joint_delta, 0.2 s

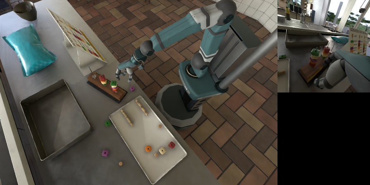R joints -1 0 117 20 36, 577 39 119, 19 36 -91, 89 -46 1, 31, tips 15 15 124, 15 78 125, 6 44 74. Torso joints 504. Camera 583 477 810, -9 -43 -90, -97 23 -1

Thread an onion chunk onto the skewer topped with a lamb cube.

R485476595426518499t500500500i500501500m500500500
